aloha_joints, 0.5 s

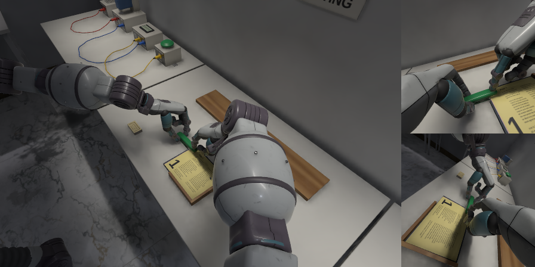R joints 74 39 -72 91 83 -63 -42, 672 -91 828, -2 -13 -99, 9 99 -13, 0, tips 44 96 117, 41 142 147, 8 50 80. L joints 47 41 -54 110 22 -57 68, 658 73 806, 4 -34 -94, -100 -3 -3, 6, tips 22 -39 153, 24 -76 155, 9 -55 78. Torso joints 513. Base. Camera 367 -424 1453, 40 53 -75, 79 -61 0
[0.823, 0.714, -0.941, 1.920, 0.384, -1.000, 1.192, 0.05, 0.022, -0.039, 0.153, 0.024, -0.076, 0.155, 0.009, -0.055, 0.078, 1.283, 0.682, -1.249, 1.590, 1.449, -1.099, -0.725, 0.00, 0.044, 0.096, 0.117, 0.041, 0.142, 0.147, 0.008, 0.050, 0.080, 0.513, 0.000, 0.000, 0.000]

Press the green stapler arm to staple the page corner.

[0.831, 0.716, -0.938, 1.921, 0.394, -1.001, 1.188, 0.00, 0.024, -0.052, 0.150, 0.026, -0.062, 0.151, 0.009, -0.055, 0.078, 1.286, 0.664, -1.309, 1.556, 1.392, -1.089, -0.709, 0.00, 0.044, 0.096, 0.117, 0.039, 0.133, 0.150, 0.008, 0.049, 0.081, 0.512, 0.000, 0.000, 0.000]
